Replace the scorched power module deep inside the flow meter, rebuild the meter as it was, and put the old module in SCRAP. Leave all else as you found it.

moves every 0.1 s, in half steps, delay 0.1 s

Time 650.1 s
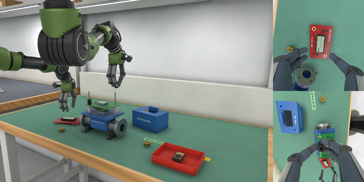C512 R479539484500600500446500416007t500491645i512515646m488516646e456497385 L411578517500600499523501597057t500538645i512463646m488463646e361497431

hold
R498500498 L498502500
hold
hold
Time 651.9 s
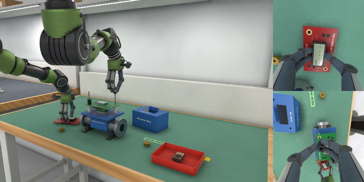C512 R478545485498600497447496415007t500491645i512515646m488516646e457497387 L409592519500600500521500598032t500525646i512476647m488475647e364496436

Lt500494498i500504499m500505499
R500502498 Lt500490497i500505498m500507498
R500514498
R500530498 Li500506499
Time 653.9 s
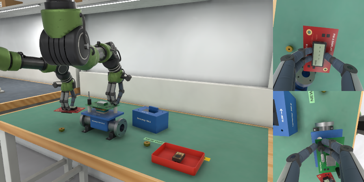C512 R478559485498600497447496415013t500488646i512517646m488519647e457497386 L413573517500600501523499597029t500523645i512477646m488477646e361497430

R500440498t500477500i500520500m500519500 L533384478500508500500
R500416500t500472500i500526500m500525500 L535386476498508500500
R506404501500502500500t500472499i500528500m500527500 L539388472498508500500
R533414514500504500500t500473500i500528500m500528500 L550396467500510500500
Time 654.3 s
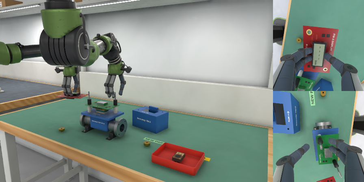C512 R479546485498600497447497415068t500459646i512543647m488544647e457497387 L420551512500600500528500596029t500523645i512477646m488477646e360498428

R566436526500508500500t500473499i500528499m500528499 L561408459500512500500
R598464539502512498500t500477499i500522499m500521499 L574428452500514500500
R614490545502514498500t500486499i500511499m500511499 L587446445498516500500
R619514548502514498500m500502500 L596466438498518500500
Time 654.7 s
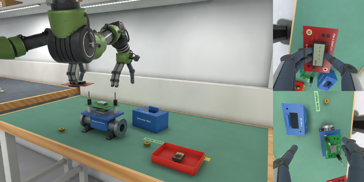C512 R490538490498600498443497418123t500431646i512571647m488572647e459496393 L430538506500600501534499594029t500523645i512477646m488477646e362497429

R614534545502514498500i500499500 L600480435498518500500
R600560539502512496500 L600494433500520500500
R585582532504510496500m500499500 L598498435500520500500i500512496m500512497
R568600526502508496500 L592506436500518500500
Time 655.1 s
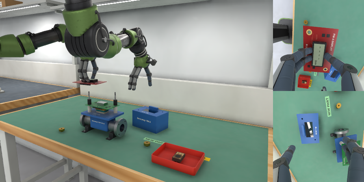C512 R512547499499600499436498423126t500428645i512571646m488572647e468492406 L450535493500600501546500589029t500523645i512477646m488477646e370496431

R554604520502508498500 L583512443500516500500
R535594514 L557524460500512498500
R519574506 L531534479
R506544503 L509528493498502498500
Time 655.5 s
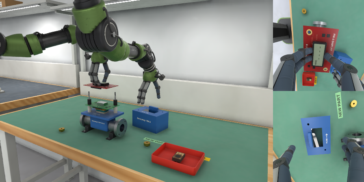C512 R520564502499600499433499426126t500428645i512571646m488571647e473488413 L462539486499600501553500585029t500523645i512477646m488477646e376495432

R498518500502500498500 L498516498
R496504498
hold
hold
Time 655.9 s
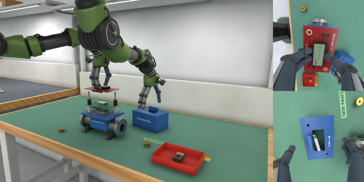C512 R520566502500600500433500426126t500428645i512571646m488571647e473488413 L462541485500600500553500585029t500523645i512477646m488477646e375495431

R498520500t500505500i500495500m500496500 L498508498
R498540500 L498520498
R496552500t500505500i500495500m500496500 L498526498
R496548500t500505500i500495500m500496500 L498522498
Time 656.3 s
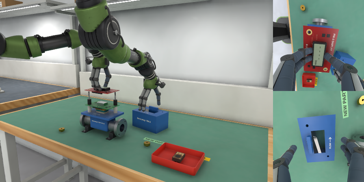C512 R520572502500600500433500426117t500433645i512566647m488567647e474486415 L462544485500600500553500585029t500523645i512477646m488477646e375495431

R496538500t500505500i500495500m500496500 L498512498
R496528498t500505500i500495500m500496500
R498514498t500505500i500495500m500496500
R498506498t500505500i500495500m500496500
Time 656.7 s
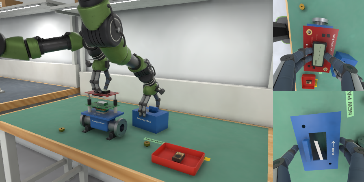C512 R520578502500600500433500426106t500438646i512561647m488562647e475485418 L462546485500600500553500585029t500523645i512477646m488477646e375495431

Rt500505500i500495500m500496500
Rt500505500i500499500m500496500
Rt500499500m500496500
Rt500503501i500497501m500499500
Rt500510501i500491501m500495501
Rt500517501i500487501m500490501
Rt500518500i500486501m500488501 L496504500
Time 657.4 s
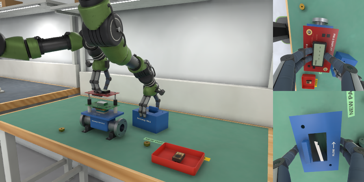C512 R520578502500600500433500426098t500443646i512558647m488558647e475484419 L462546485500600500553500585029t500523645i512477646m488477646e375495431

Rt500518500i500485501m500487501 L496510498
L496512498
L496508498
L498504500
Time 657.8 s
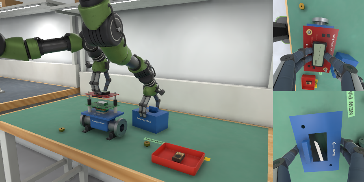C512 R520578502500600500433500426097t500444645i512558647m488558647e475484419 L461548485500600500553500585029t500523645i512477646m488477646e375495431

L500504500
L500504500
L498504500
hold
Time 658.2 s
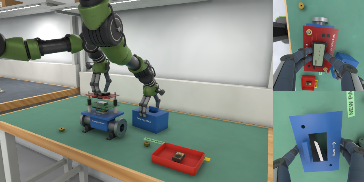C512 R520578502500600500433500426097t500444645i512558647m488558647e475484419 L462549485500600500553500585029t500523645i512477646m488477646e375495431

hold
L498500498
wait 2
L498510498
L498522498
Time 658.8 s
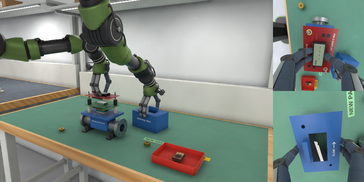C512 R520578502500600500433500426097t500444645i512558647m488558647e475484419 L462549485500600500553500585029t500523645i512477646m488477646e375495431

L496526498
L498522500
hold
L498504500
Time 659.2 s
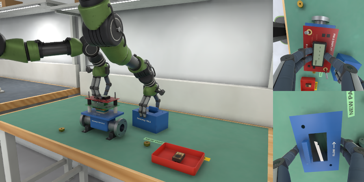C512 R520578502500600500433500426097t500444645i512558647m488558647e475484419 L462553485500600500553500585029t500523645i512477646m488477646e375495431

hold
hold
R498476500 Lt500493498i500506498m500506498
R494450497 Lt500499500i500500501m500501500
R484422496 Lt500502500i500499500m500498500
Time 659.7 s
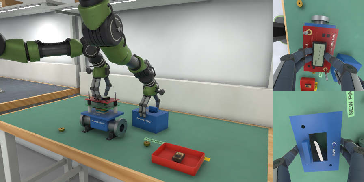C512 R520577502500600500433500426097t500444645i512558647m488558647e474485417 L462553485500600500553500585029t500523645i512477646m488477646e375495431

R475404491500498498500 L496498498t500503500i500497500m500497500
R465396488 L496492498t500504500i500496500m500496500
R461390488500496500500 L496482498t500506500i500493500m500494500
R459390487 L498460498t500506500
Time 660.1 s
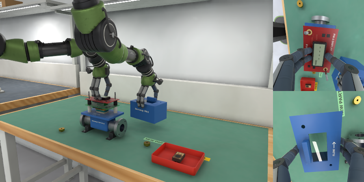C512 R516561501501600500434500425097t500444645i512558647m488558647e469490408 L462553485500600500553500585036t500527645i512474646m488473646e375495431

R459388487500496500500 L496442500
R457390487500496500500 L480424500500498500500
R453390487500496500500 L458422499498496500500m500499500
R447394484500496502500 L422442499498492500500
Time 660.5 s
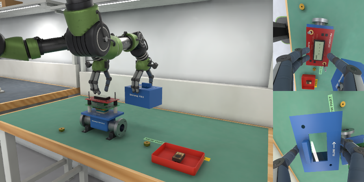C512 R509542499501600501435501424097t500444645i512558647m488558647e466492404 L460543486500600500553500585046t500532645i512469646m488469646e373496431

R440400481500494500500 L391472500500490500500
R424416477500494500500 L373498502500488500500
R410434474498492500500 L369514501502488500500
R399456470498492502500 L377538500502488502500
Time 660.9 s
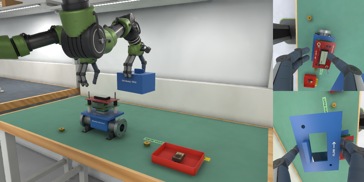C512 R500527496501600501438501422097t500444645i512558647m488558647e463493402 L445538486501600500548500588046t500532645i512469646m488469646e363497426

R393472468498490502500 L389560500502488502500
R391488466500490500500 L411586500500490502500
R391494466500490500500 L430604500
R399504468500492500500 L446618500500496500500
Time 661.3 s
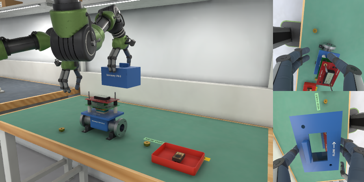C512 R479521490501600500443501418097t500444645i512558647m488558647e457496394 L423549486500600500541500591046t500532645i512469646m488469646e348498416

R411514472500492502500 L454622499502496500500
R432528478500494502500 L458620499502496500500
R451540484 L460616497502496500500
R473546489 L466596498500496500500
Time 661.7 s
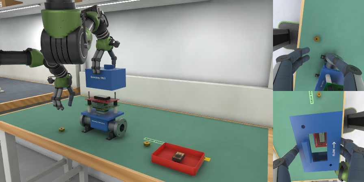C512 R464525486500600500446501416097t500444645i512558647m488558647e455497389 L415571487500600500539500592046t500532645i512469646m488469646e346497413

R489546495 L474574497
R498530498 L486542498
hold
hold
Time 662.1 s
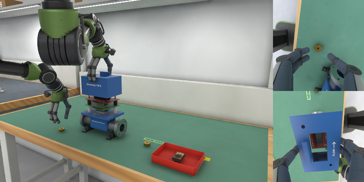C512 R462532485500600500447500415097t500444645i512558647m488558647e454497387 L411583486500600499538501593046t500532645i512469646m488469646e347497413

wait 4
L500498498
hold
hold
R498512498500498500500 L500518498t500496500i500505500m500505500
R500530498 L498538496
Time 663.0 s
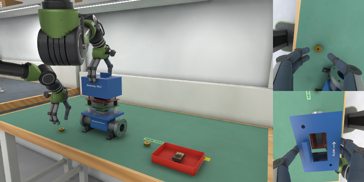C512 R462532485500600500447500415097t500444645i512558647m488558647e454497386 L411583487500600500538500593046t500532645i512469646m488469646e347497413

R500544498 L498550496t500496500
R500548498 L500546498t500496500i500505500m500505500
R500550498 L500536500t500496500i500504500m500505500
R498550498 L500528498t500496500i500504500
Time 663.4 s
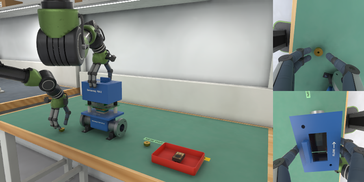C512 R462540485500600500447500415097t500444645i512558647m488558647e454497385 L411591486500600500538500593035t500527645i512475646m488475646e349498416

R498546498 L498516498t500496500i500504500m500505500
R498538496 Lt500496500i500504500m500504500
R500528496 Lt500496500i500504500m500504500
R500520498 L500500498t500496500i500504500m500504500
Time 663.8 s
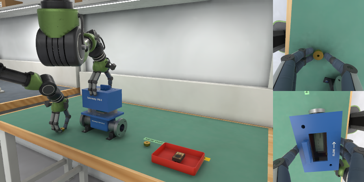C512 R462548485500600500447500415097t500444645i512558647m488558647e454497384 L411594486500600500538500593026t500523645i512479646m488480646e350498416

R500510498 Lt500496500i500504500m500504500
Lt500496500i500504500m500504500
Lt500500501i500501500m500501500
Lt500495498i500504498m500504498
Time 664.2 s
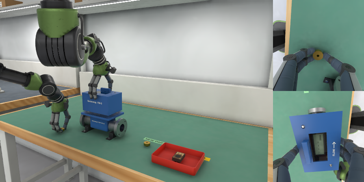C512 R462551485500600500447500415097t500444645i512558647m488558647e454497384 L411594486500600500538500593020t500520645i512482647m488483647e350498417

Lt500489496i500508497m500508497
Lt500485493i500511496m500511496
R500502498 Lt500486494
R500506498 Li500512496m500511496
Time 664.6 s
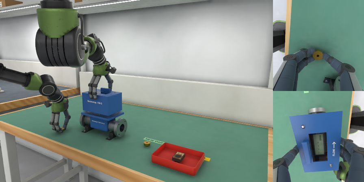C512 R462551485500600500447500415097t500444645i512558647m488558647e454497384 L411594486500600500538500593017t500517644i512483646m488484646e350498417

R498508496 Lt500488496
R498504496
R498502498
R500502500
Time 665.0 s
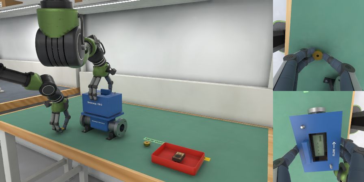C512 R462552485500600500447500415097t500444645i512558647m488558647e454497384 L411594486500600500538500593017t500517644i512483646m488484646e350498417

R500502500
R500504500
hold
hold
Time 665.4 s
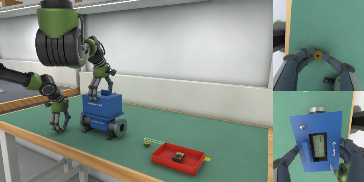C512 R462553485500600500447500415097t500444645i512558647m488558647e454497384 L411594486500600500538500593017t500518644i512483646m488484646e350498417

hold
Rt500508501i500492501m500493501
Rt500501500i500500501m500500501
R498498498500500500500t500499500i500502500m500502500
Rt500498500i500503500m500503500
R498490496t500496500i500503500m500503500
R500480496t500490500i500507500m500507500
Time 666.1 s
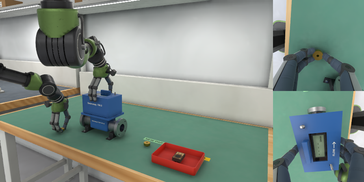C512 R462553486500600500447500415103t500441645i512561647m488561647e454497384 L411594486500600500538500593017t500518644i512483646m488484646e350498417

R500460498t500489500m500507500
R500448498t500493500m500504500
R500454498
hold
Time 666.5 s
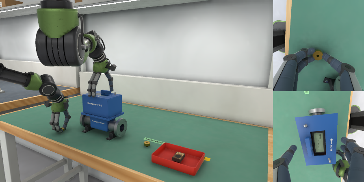C512 R462547485500600500447500415119t500431645i512567647m488568647e454497384 L411594486500600500538500593017t500518644i512483646m488484646e350498417

hold
hold
hold
R500476496t500509500i500491500m500493499 L500476498
R509456491500502500500t500513500i500488500m500489499 L502452498
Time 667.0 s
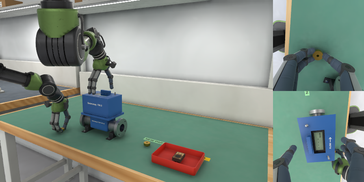C512 R462545485500600500447500415119t500432645i512567647m488567647e454497384 L411594486500600500538500593017t500518644i512483646m488484646e350498417

R537452472500508500500t500512500i500488500m500489500 L510426499502502500500
R568466449500514500500t500512500i500488500m500488500 L518410498500504500500
R590486432500518500500t500512500i500488500m500487500 L527398497500506500500
R601500427500520500500t500512500i500488500m500488500 L532392498500506500500
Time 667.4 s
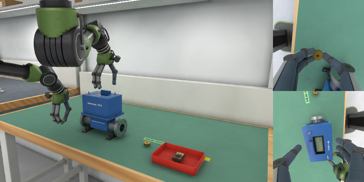C512 R470538480500600500443500418088t500447646i512552647m488553647e455498382 L413581486500600500539500592017t500518644i512483646m488484646e347497414

R601522427500520500500t500512500i500488500m500488500 L532392498500506500500
R597540428500520498500t500512500i500488500m500488500 L534392500500506500500
R586562435500518498500t500511500i500488500m500488500 L534392500500508500500
R577578442500516498500t500503500i500498500m500498500 L536392500500508500500
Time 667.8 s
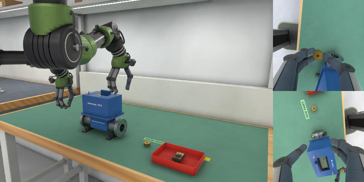C512 R487542468499600500433500426059t500462646i512537647m488538647e454498373 L419562486500600501543499590017t500518644i512483646m488484646e346497414

R568592449500514498500t500508498i500494499m500494499 L542394499500508500500
R564600453500512498500t500501500i500499500m500499500 L552400500500510500500
R559604454500512498500t500507499i500494499m500494499 L566416499498514500500
R559604454500512498500t500500501i500499501m500498501 L578432501498516500500
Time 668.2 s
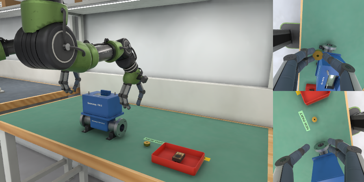C512 R500558459499600500427500431048t500468645i512532646m488533646e452498368 L427544487500600501548499588017t500518644i512483646m488484646e350498417

R557602456500512498500t500505500i500496500m500496500 L587458500500518500500
R553596460500510498500t500498501i500501501m500500501 L587482500500518500500
R544580465500508498500i500501500 L566508499500514500500
R533560472500506498500m500501500 L542524499
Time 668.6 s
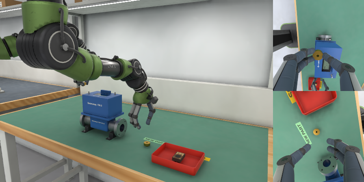C512 R510577452500600500423500436043t500470645i512530647m488530647e452498369 L442538487500600500557500582017t500518644i512483646m488485646e360498425

R518534482 L518522498500504500500
hold
hold
R498498500500502500500
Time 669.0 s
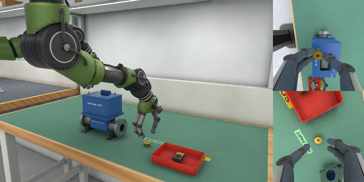C512 R513583449500600500421500438046t500468646i512531647m488531647e452498371 L446541487500600500559500581017t500518644i512483646m488485646e364497427

L498500500
hold
R500502500t500505500i500496500m500496500
R500518500t500506500i500495500m500495500 L500508500498500502500
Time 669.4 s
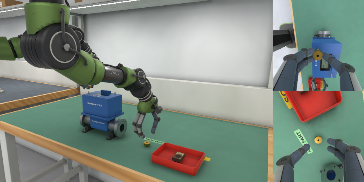C512 R513583449500600500421500439046t500468646i512531647m488531647e453498371 L446541487500600500559500581017t500518644i512483646m488485646e364497427

R500536500i500495500m500495500 L500518500495500506500
R500546500t500506500i500495500m500495500 L500524500
R498546500t500506500i500495500m500495500 L500522500
R498538500t500506500i500495500m500495500 L498520498
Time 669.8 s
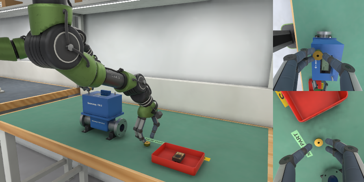C512 R514590449500600500421500439031t500477646i512525647m488524647e455498374 L447545487497600498559503581017t500518644i512483646m488484646e365497428

R498528500t500506500i500495500m500495500 L498516498
R498516498t500506500i500495500m500495500 L496510498
Rt500506500i500495500m500495500 L498504498
Rt500501500i500495500m500495500
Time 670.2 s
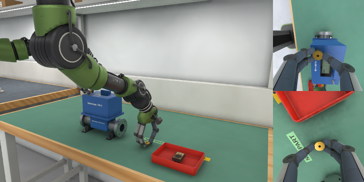C512 R513594449500600500421500439020t500483646i512520647m488519647e456498376 L446547487497600498559503581016t500517644i512483646m488485646e365497428

Rt500504498i500497499m500498499
Rt500509496i500494498m500494498
Rt500516493i500490496m500491496
Ri500489496m500489496
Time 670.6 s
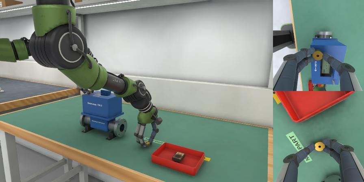C512 R513594449500600500421500439017t500484645i512518647m488518647e456498376 L446547487497600498559503581016t500517644i512483646m488485646e365497428

R498494500t500514494m500488496 Lt500491497i500510497m500508498
R496472502i500489496 Lt500497499i500503499m500503499
R491444505 Lt500501500i500499500m500499500
R478414520500498500500t500513495 Lt500502500i500498500m500498500
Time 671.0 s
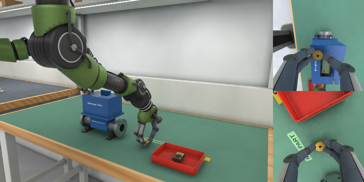C512 R513590450500600500421500439016t500485644i512518647m488518646e455498374 L446547487497600498559503581018t500518645i512482646m488484646e365497428

R464396532500496500500 L496498498t500503500i500497500m500497500
R453386545500496500500 L493498493500500498500t500504500i500496500m500496500
R448382547500496500500 L489498489499500494500t500513500i500488500m500487500
R446382548500496500500 L484498482497500490500t500520500i500481500m500479500
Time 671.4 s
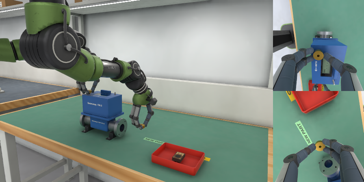C512 R507574455500600500422500437016t500485644i512518647m488518646e453498371 L446547486498600498559503581026t500522645i512478646m488480646e365497427

R444382548 L480498478495500487500t500527500i500475500m500473500
R444382550500496502500 L479498475495500487500t500527500i500473500m500472500
R444384552 L481496476495500489500
R439392558500496500500 L484496480497500492500
